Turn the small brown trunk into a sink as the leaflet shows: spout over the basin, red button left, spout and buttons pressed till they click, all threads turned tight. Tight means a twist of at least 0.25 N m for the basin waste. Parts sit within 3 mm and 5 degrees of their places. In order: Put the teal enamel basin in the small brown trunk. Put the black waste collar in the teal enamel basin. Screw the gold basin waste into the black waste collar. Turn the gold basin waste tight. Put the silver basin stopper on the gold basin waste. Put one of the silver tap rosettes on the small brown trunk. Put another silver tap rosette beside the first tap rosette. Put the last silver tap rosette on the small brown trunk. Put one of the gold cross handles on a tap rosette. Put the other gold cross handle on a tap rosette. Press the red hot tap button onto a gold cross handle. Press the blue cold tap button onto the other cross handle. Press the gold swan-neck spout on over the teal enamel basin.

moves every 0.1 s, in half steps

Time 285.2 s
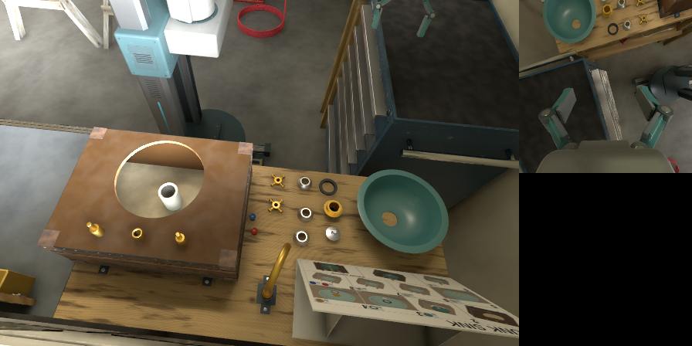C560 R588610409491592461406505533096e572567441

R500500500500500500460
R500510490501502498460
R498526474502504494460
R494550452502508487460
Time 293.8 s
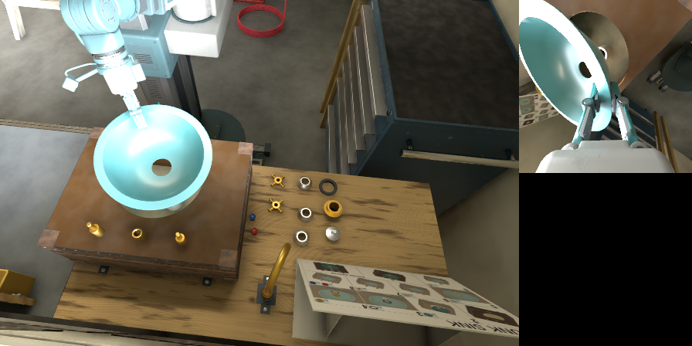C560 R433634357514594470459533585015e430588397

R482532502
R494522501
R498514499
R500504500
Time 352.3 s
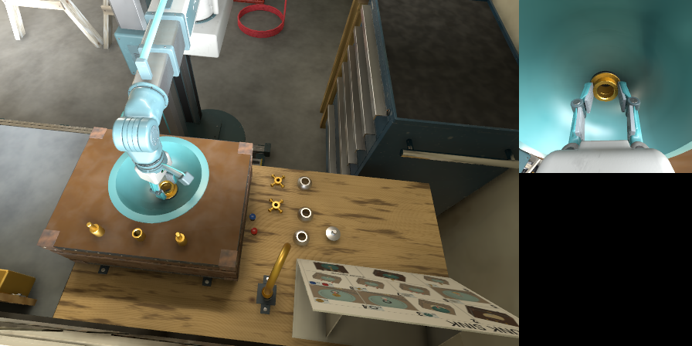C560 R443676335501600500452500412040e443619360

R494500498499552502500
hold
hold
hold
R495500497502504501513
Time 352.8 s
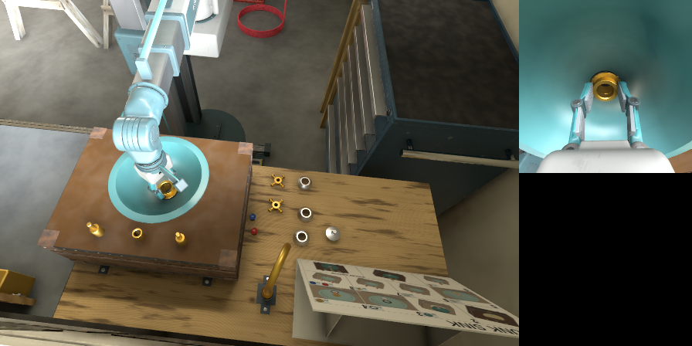C560 R442676335501600499441500419040e443619360

hold
hold
hold
hold
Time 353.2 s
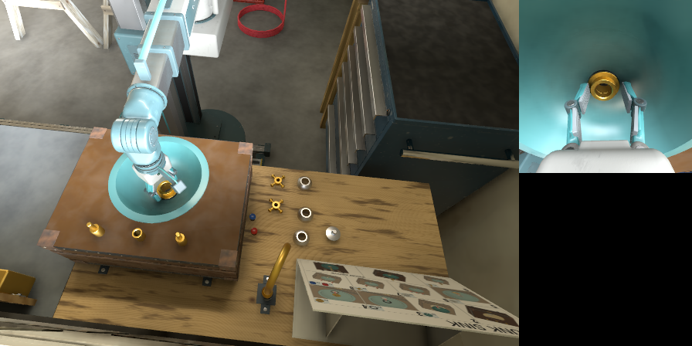C560 R442676334500600500440500420054e443619359

hold
hold
hold
R502474501
R504448501498500499480
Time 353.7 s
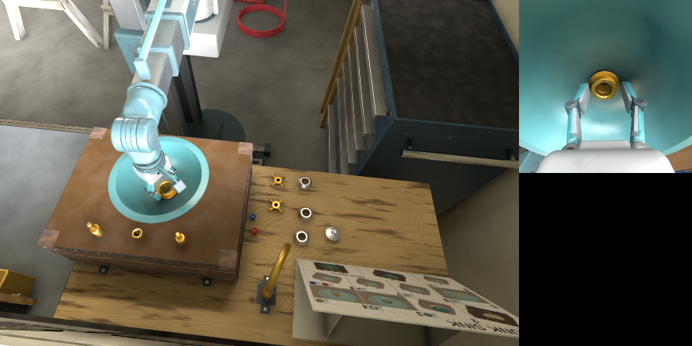C560 R442674334500600500440500420054e443618359

R513412499
R527394496497500498500
R551390489495502497500
R576400484495502494500
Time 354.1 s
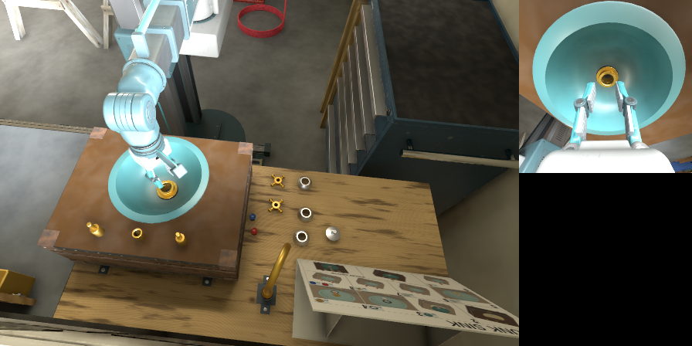C560 R447656334502600497439499421034e446605360

R601422479493504493500
R616446475492504490500
R629470474491504489500
R633486472489504488500
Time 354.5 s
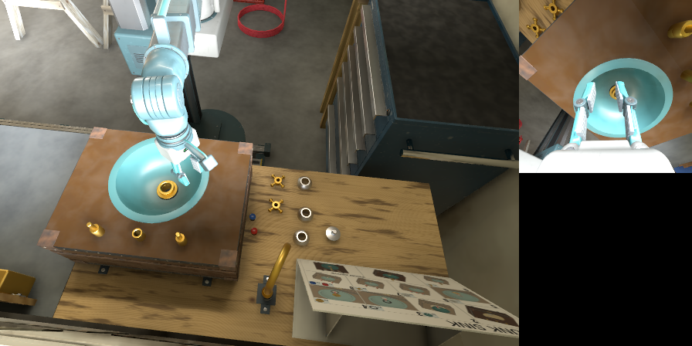C560 R467647330507599493437499422034e459595358

R634500470489506488500
R634510470489506488500
R634518470489504488500
R633522472489504488500
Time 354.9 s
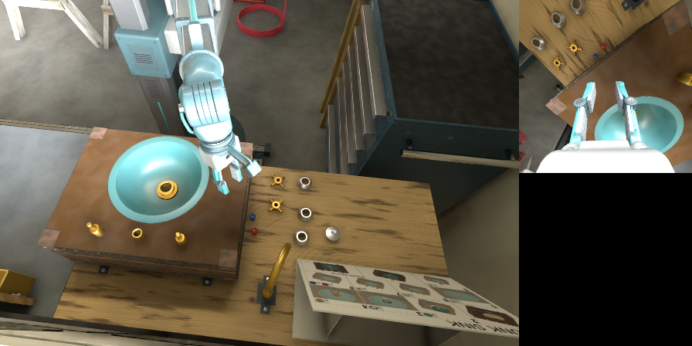C560 R490649325513598486435498424034e476597357

R632526473489504488500
R630528472489504488500
R630530472489504488500
R630532472489504488500
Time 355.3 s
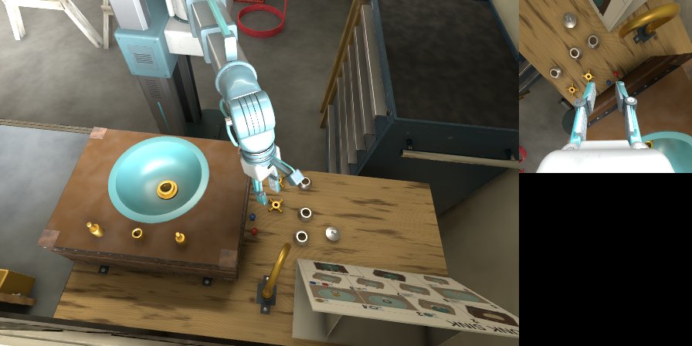C560 R512654320519596480433498426034e492601355

R630534472490504486500
R630536472490504486500
R627542473490504486500
R625548473491504489500
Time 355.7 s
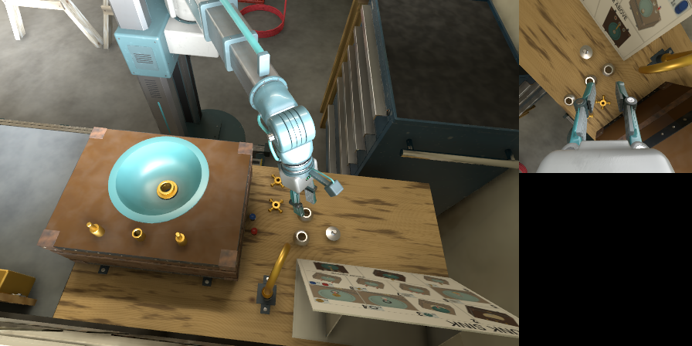C560 R535660316526593474431499427033e508608353

R622556474491504489500
R616564475491504489500
R601578479492504490500
R582586483494502491500
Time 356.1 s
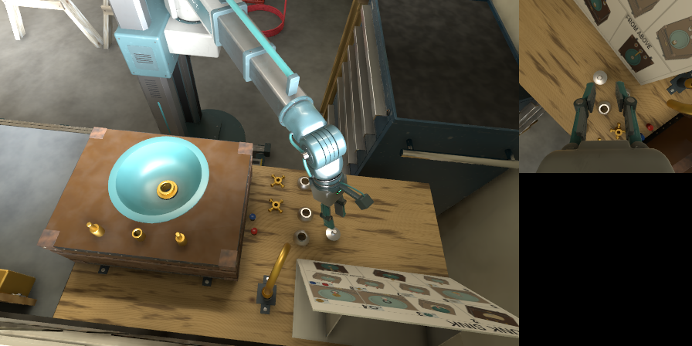C560 R554672312530590469429499429034e524619352

R554578488495502494500
R529562493
R511538498
R503520499
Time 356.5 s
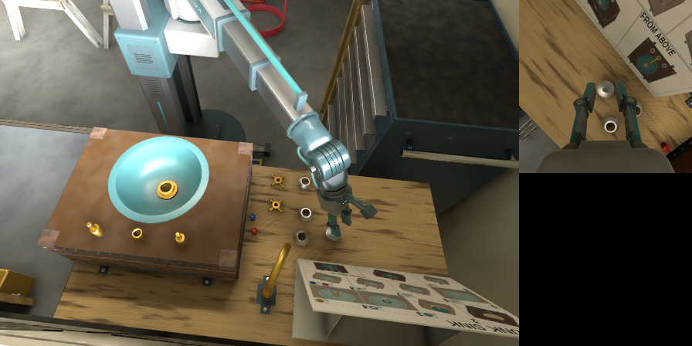C560 R559682310532589467429500430034e529630351

hold
hold
hold
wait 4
R500518500
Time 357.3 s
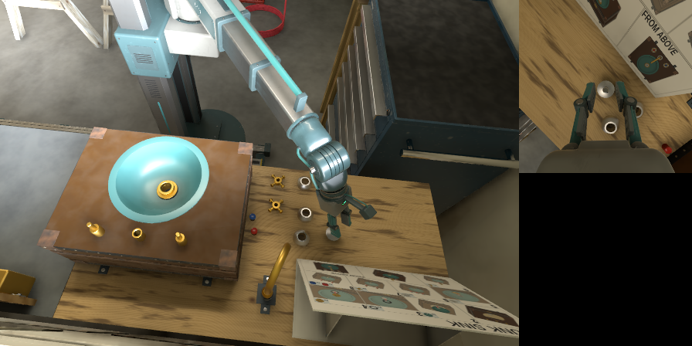C560 R559683310532589467429500430034e529630351

R499536502
R499552502
R500554500
R500546500
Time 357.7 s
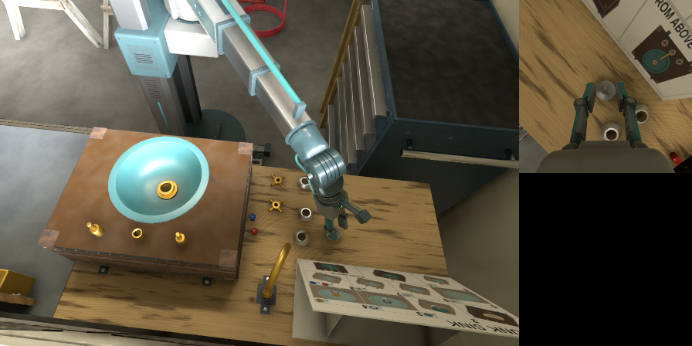C560 R559691311532589467429500430033e529637351

R500534500
R500520500
R500512500
hold
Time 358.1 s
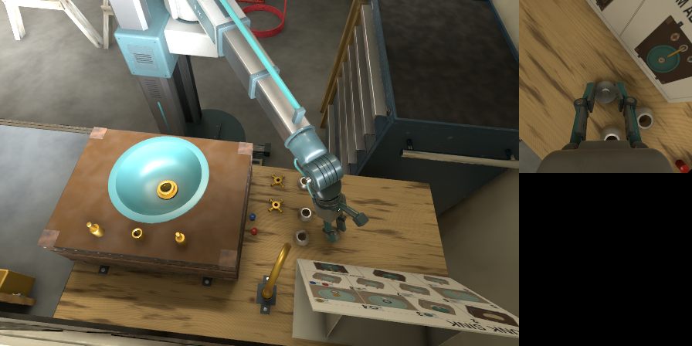C560 R559694311532589467429500430034e529641351

hold
R500500500500500500466
hold
hold
hold
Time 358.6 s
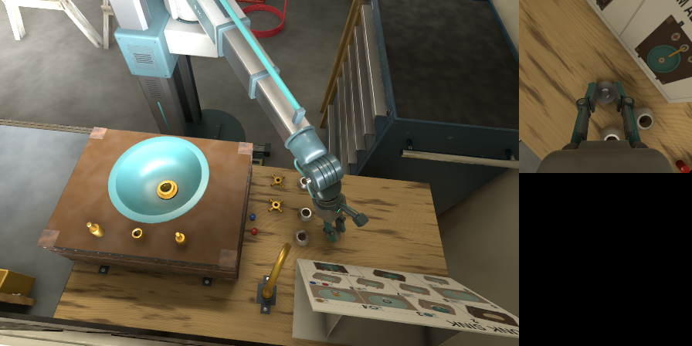C560 R559695311532589467429500430023e529641351

hold
hold
hold
hold
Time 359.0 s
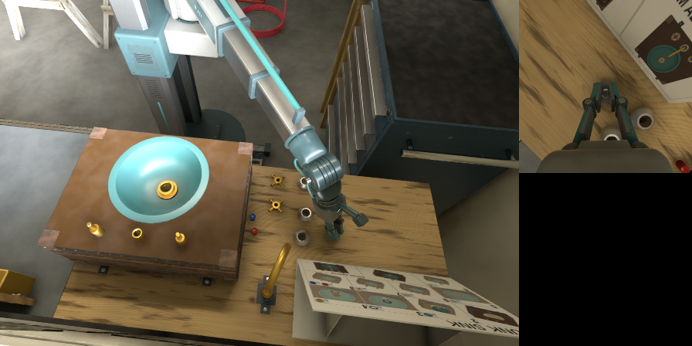C560 R559695311532589467429500430013e529641351

R499476502
R496450502
R488414504500502500500
R479394505
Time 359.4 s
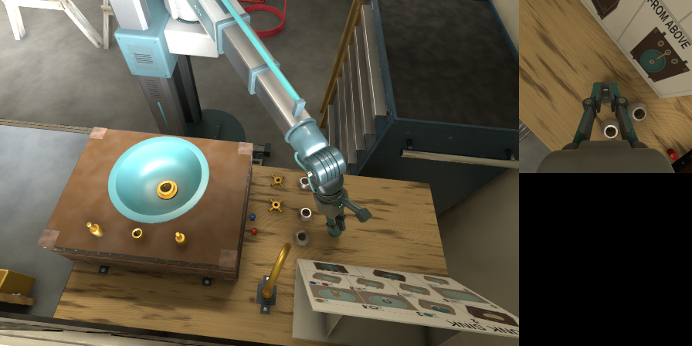C560 R558685311532589467428500430013e529635351

R464382507502504501500
R449382511502506501500
R432390514502510501500
R417400519500512500500
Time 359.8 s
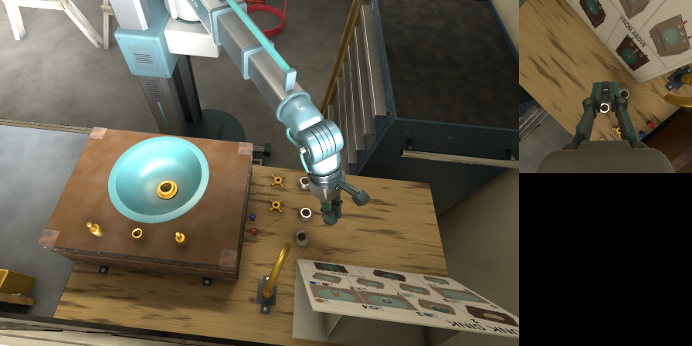C560 R549666313530589466426500433013e522617354

R406414521500514500500
R393424522500514500500
R387438524502514501500
R381448526502516501500
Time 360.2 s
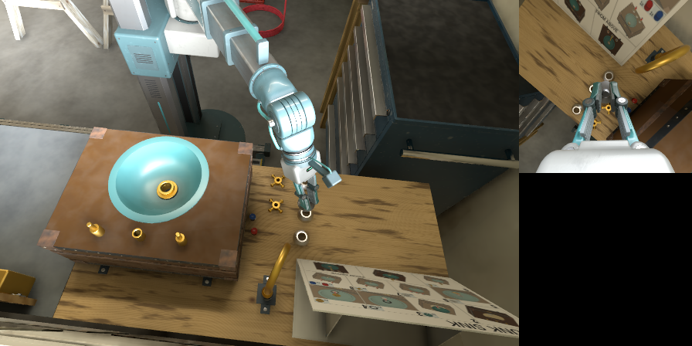C560 R531653317527589464421500439013e508606359

R377458528502516501500
R375466527499518502500
R373472527499518502500
R373478527499518502500
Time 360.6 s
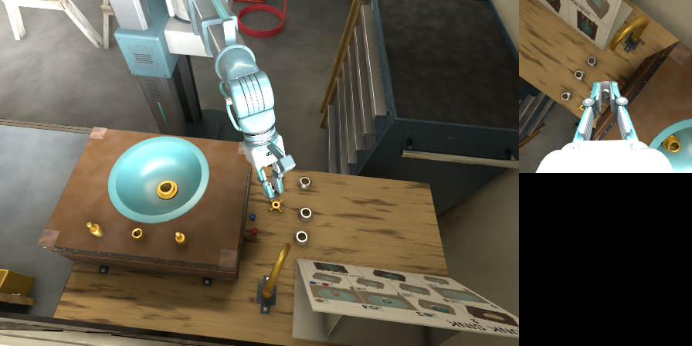C560 R510647321523589462415500448013e491600366

R371480526500518500500
R370482528500518500500
R370486528500518500500
R370488528499518502500
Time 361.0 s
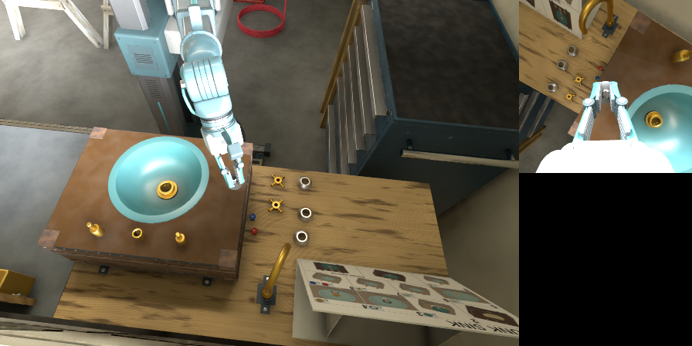C560 R487644326520589459410500457013e474598372

R370492528499518502500
R370496528499518502500
R370504528500518500500
R372512529500518500500
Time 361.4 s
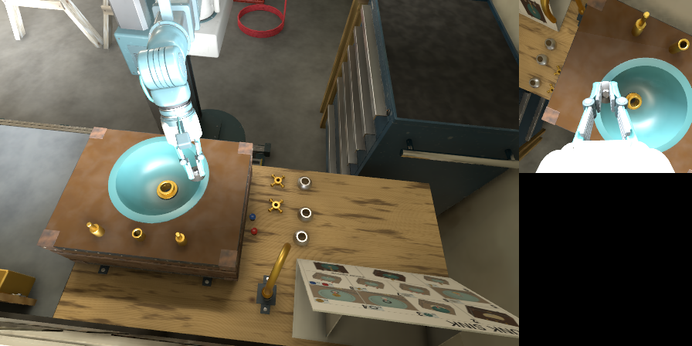C560 R465644330515589457406500467013e457597378

R375528527500518500500
R383546527499516502500
R404568520497512501500
R429582515499510502500
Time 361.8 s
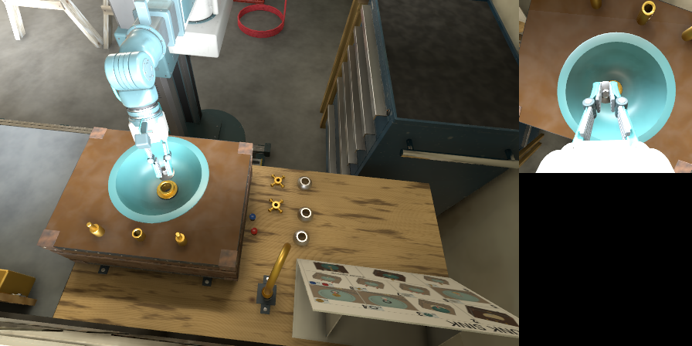C560 R446652334512588455403500475013e442603384

R458576508
R479560505
R493538503
R499520502
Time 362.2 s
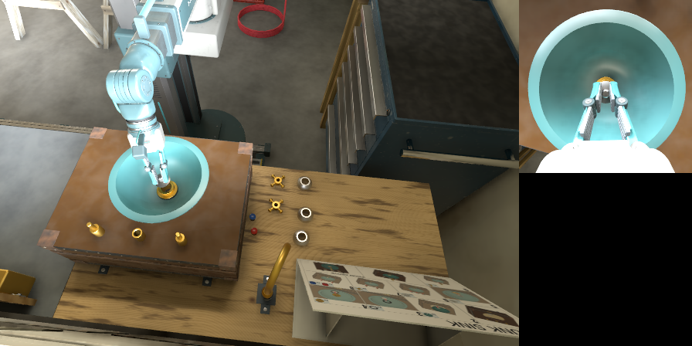C560 R442662335510589455403499477013e439613385

hold
R500502500
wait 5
R499512497498500499500
R502526494
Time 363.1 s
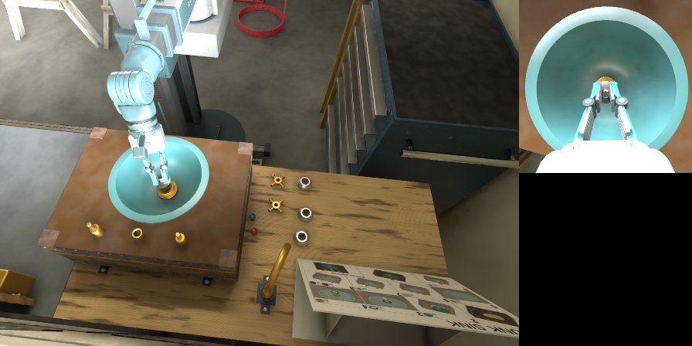C560 R442663335510589455403499477013e439614385

R501532496
R499530497
R500524500
R500518500
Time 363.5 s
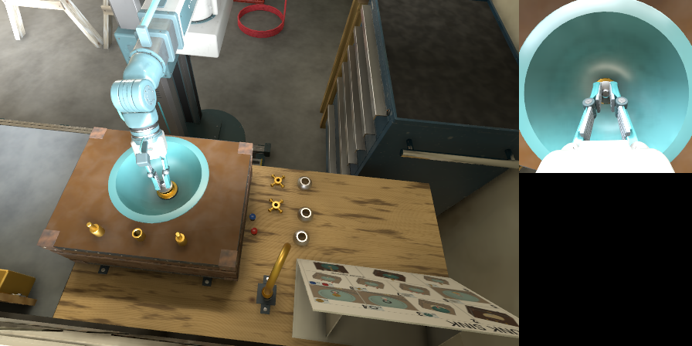C560 R442668334511588454403500477013e438618385

R500514500
R498510499
hold
hold
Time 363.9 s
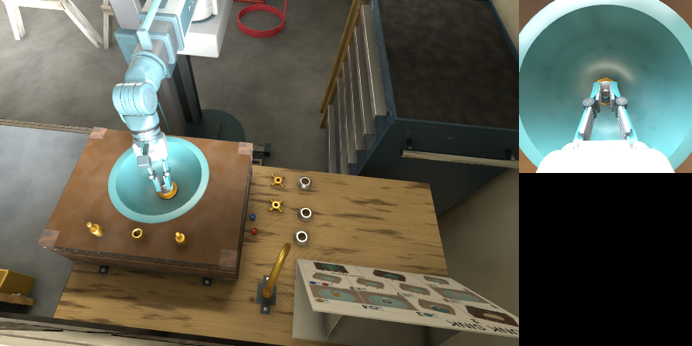C560 R442670334511588454403500477013e438620385

hold
R501500498500500500517
hold
hold
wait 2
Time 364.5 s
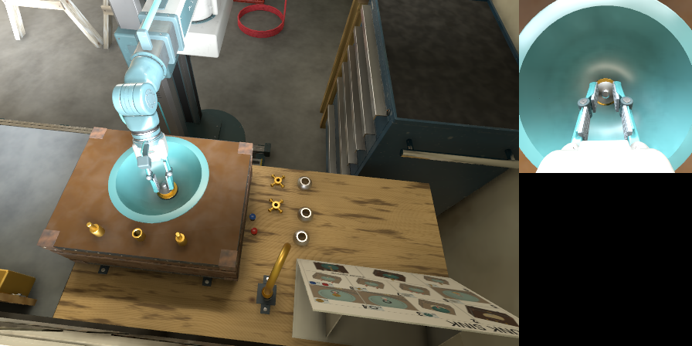C560 R442670334511588454403500477029e438620385

hold
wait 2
R500476500
R503448499500500500534
R518416495500498500500
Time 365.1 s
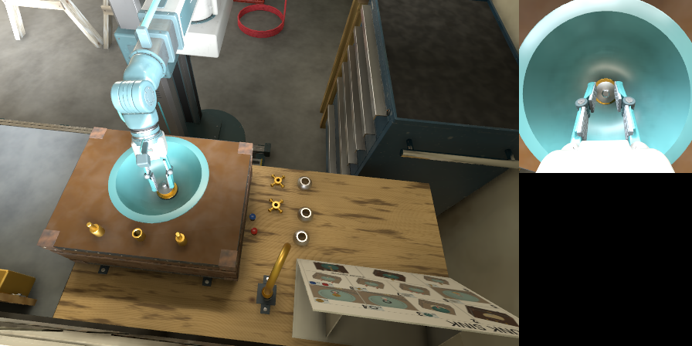C560 R442667334511588454403500477030e439617385

R536398490500496500500
R566402482500492500500
R593420474500490500500
R613446468500486500500
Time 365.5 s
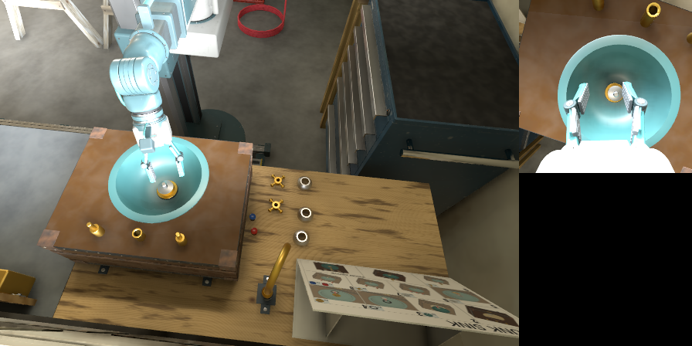C560 R451651332512588455404500473062e445604382

R624470463498486499500
R630488462498484499500
R632500462498484499500
R632508462499484497500
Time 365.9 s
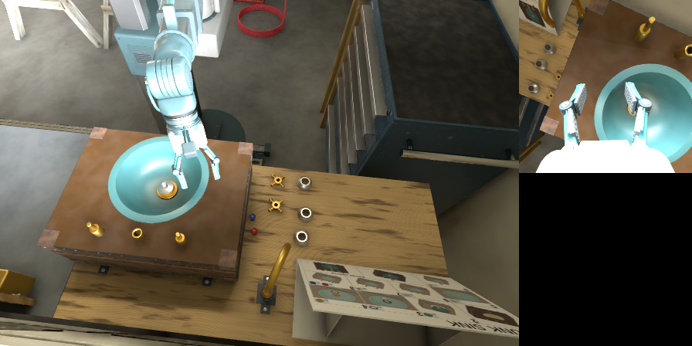C560 R473647325516588456406499465064e462601375

R632510462499484497500
R630512462499484497500
R632510462498484499500
R631514464497486498500
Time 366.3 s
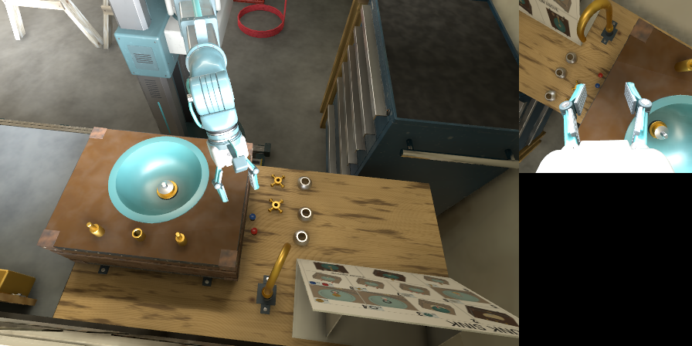C560 R496649319521588457410500457064e478602368

R631518464497486498500
R627526463497486498500
R624536463498484499500
R616554465498486499500
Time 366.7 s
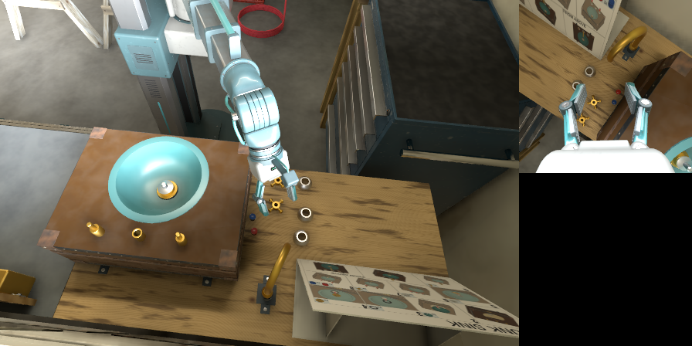C560 R518653313525587457414500449064e496606360

R605574470498486499500
R585596475497490498500
R563612482498492499500
R538622490
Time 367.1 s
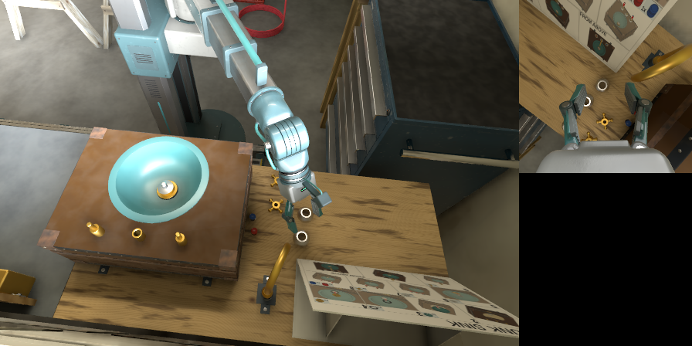C560 R534668308528587458417499444064e508619355

R518620495
R506598499
R502570501
R500542500
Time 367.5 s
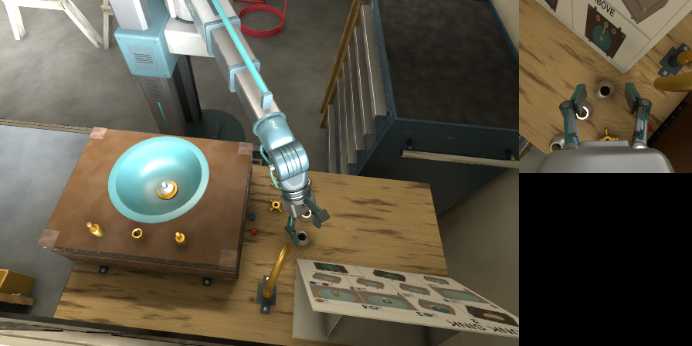C560 R536685308528586458418499443064e510634354

R500522500
hold
R500502500
hold
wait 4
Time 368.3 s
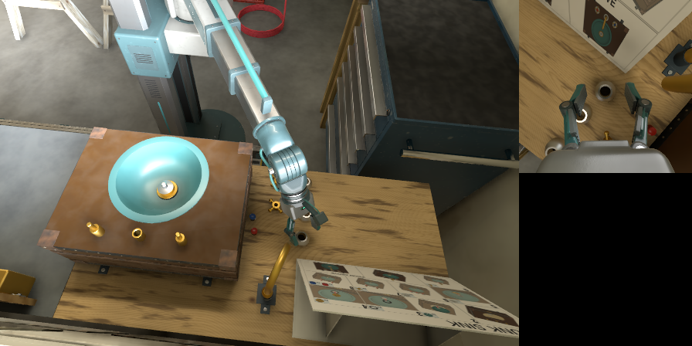C560 R536688308528586459418500443064e510636354

R500516500
R502534501
R502550501
R502554501
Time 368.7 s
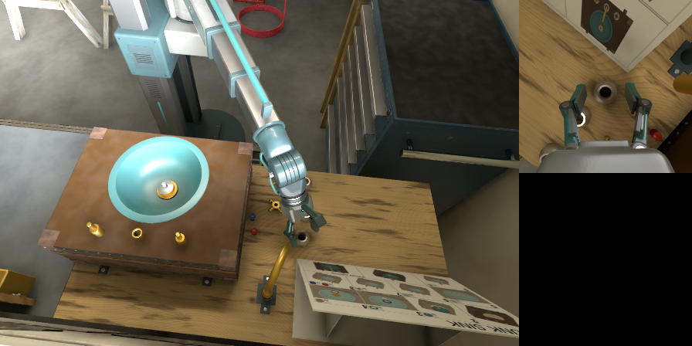C560 R536694308528587459418500443064e510640354

R502544501
R500532500
R499520502
R500512500
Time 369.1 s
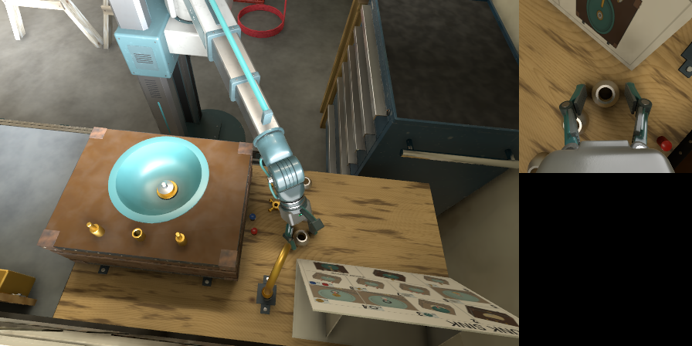C560 R536699308528586459418500443064e511646354

hold
hold
R500500500500500500460
R500500500500500500460
R500500500500500500460
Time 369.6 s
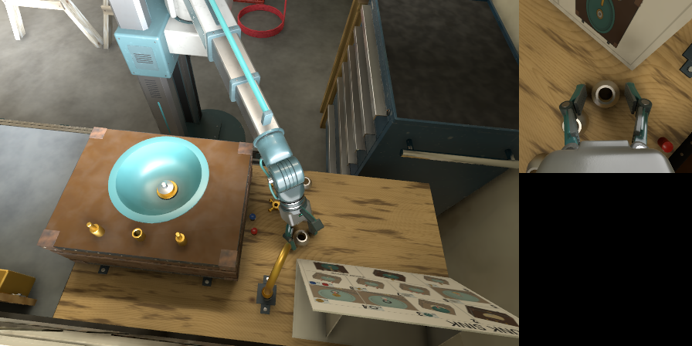C560 R536700308528586459418500443062e511646354

hold
R500500500500500500460
R500500500500500500460
R500500500500500500490
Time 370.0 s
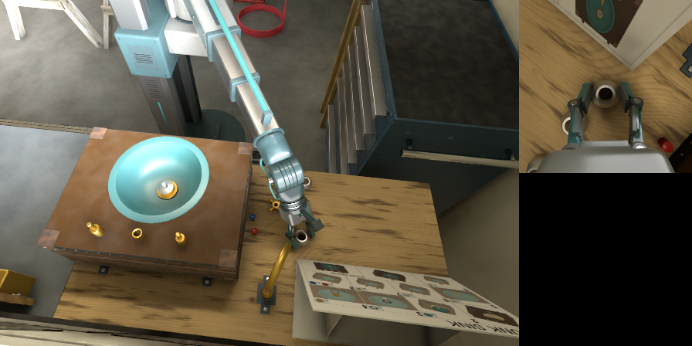C560 R536700308528586459418500443047e511646354

R500500500500500500490
R500500500500500500490
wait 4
R497474501
R497444501
R493406500
R490384500
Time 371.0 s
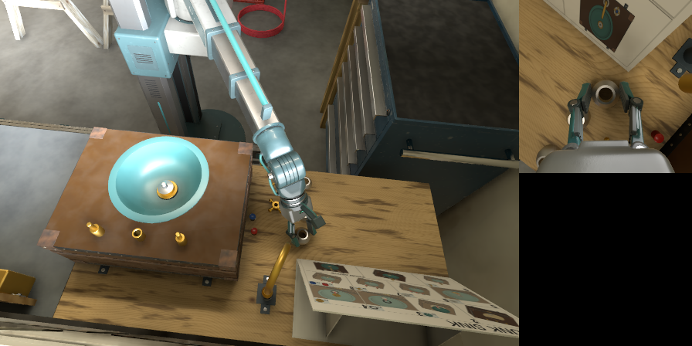C560 R536692308528587459418500443047e510640354

R484368499500502500500
R474364499500504500500
R462364499500506500500
R449370497500506500500
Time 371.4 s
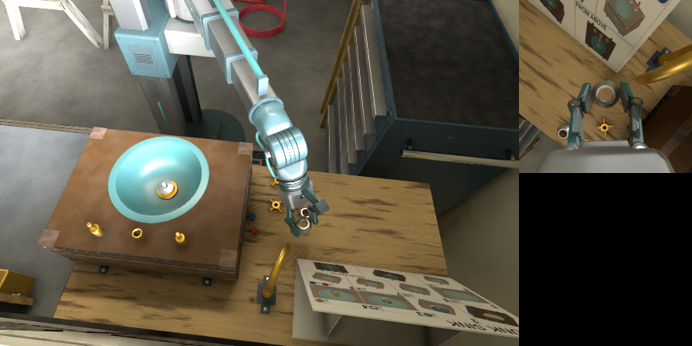C560 R532669308527587458417500444047e507620355

R436376495500508500500
R422386493500508500500
R406398492500512500500
R395412491500512500500
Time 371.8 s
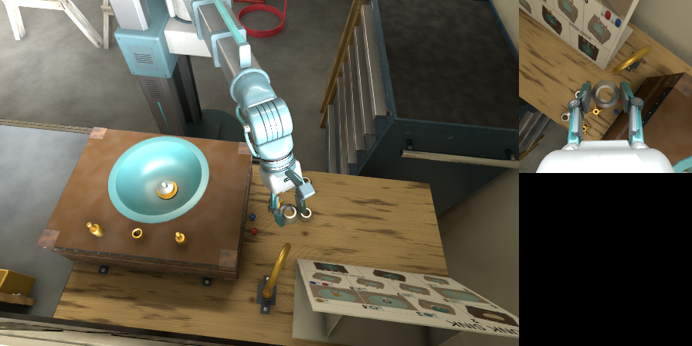C560 R520649307526587457414500449047e497603355

R380430491502514501500
R373446491502516501500
R366462491502516501500
R363476489500518500500
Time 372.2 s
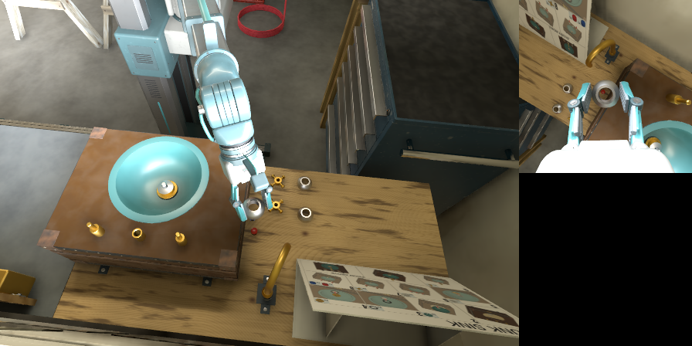C560 R498639305522587456410500456047e481594354

R360486489500516500500
R360494489499518502500
R359500491499518502500
R359504491499518502500
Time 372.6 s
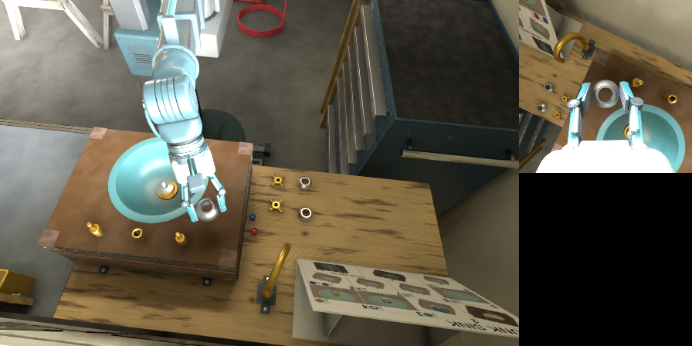C560 R474637303517587454406500466047e463592354

R359504491500516500500
R360504489500516500500
R360504489499518502500
R360506489499518502500
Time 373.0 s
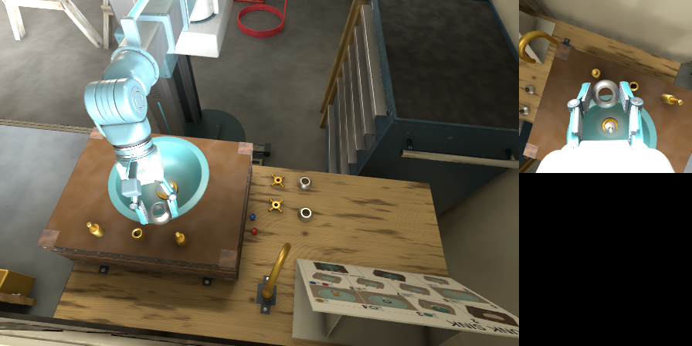C560 R450638301513587452403500475047e444593353

R360506489499518502500
R360506489500516500500
R369506490500516500500
R382506492499514502500
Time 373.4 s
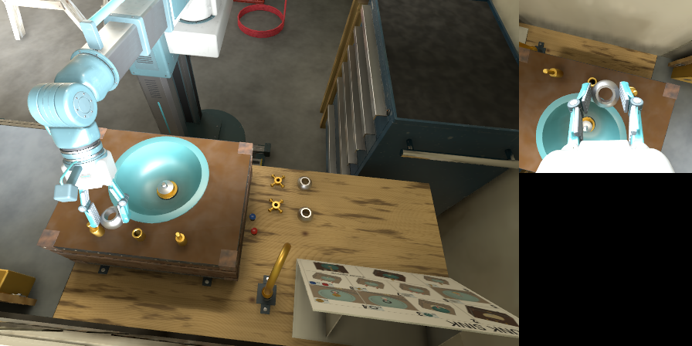C560 R426639299508587451401500485047e426594351

R416508496499512502500
R449510497
R475510498
R488508499
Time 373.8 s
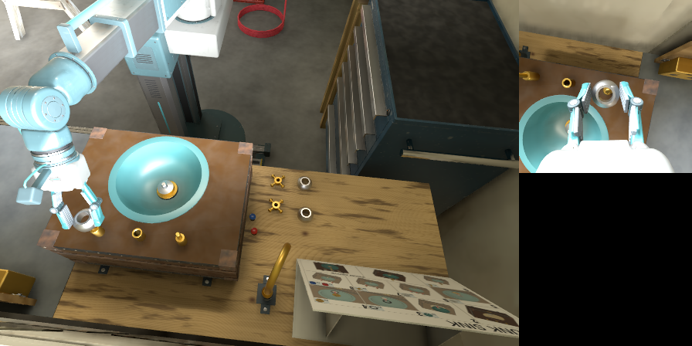C560 R415640298505586450401500490047e418595351

hold
R497500501
hold
hold
R500500500
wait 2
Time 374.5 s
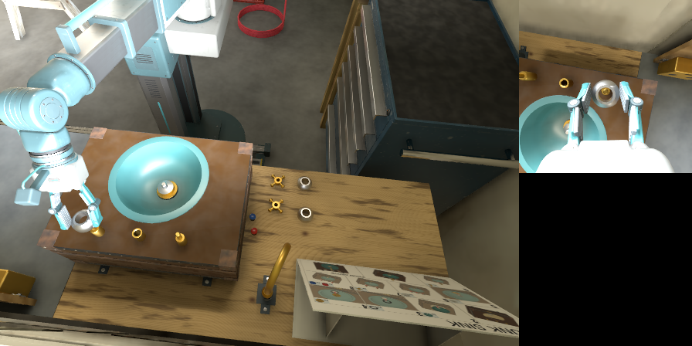C560 R414641298505586450401499490047e417596351

R501522498
R502542497
R501556496
R501556498
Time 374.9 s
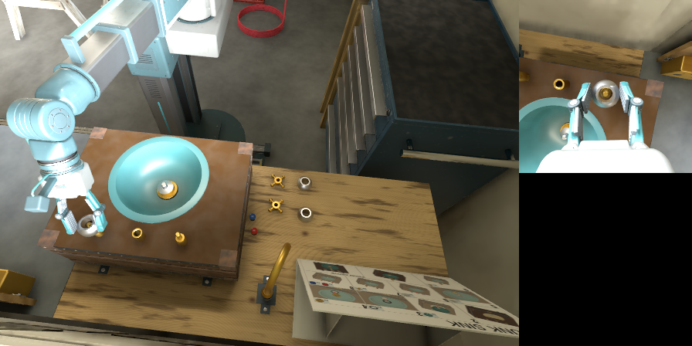C560 R414648298505586450401499490047e417600350

R500550500
R500544500
R500536500
R500530500
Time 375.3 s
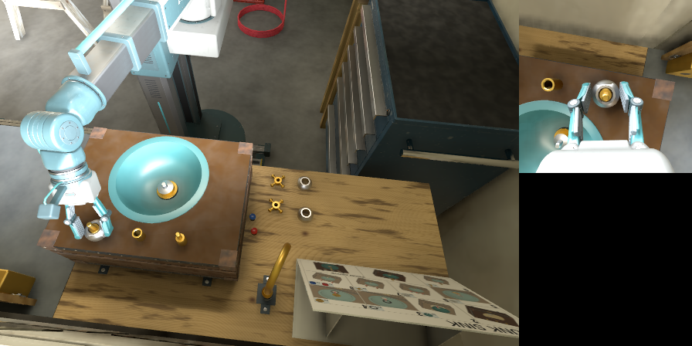C560 R414655298505586450401499490047e417607350

R500520500
R500512500
hold
hold
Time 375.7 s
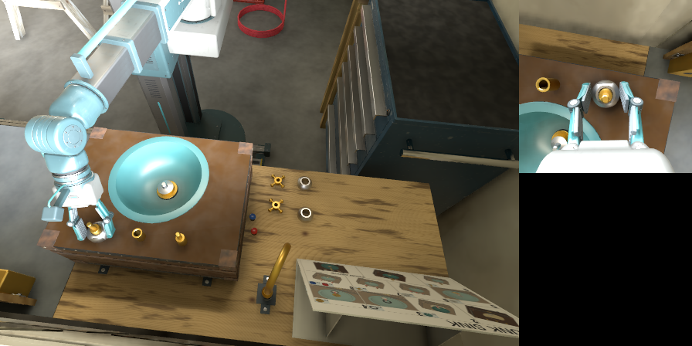C560 R414657298505586450401499490047e417610350

hold
R500500500500500500511
hold
hold
hold
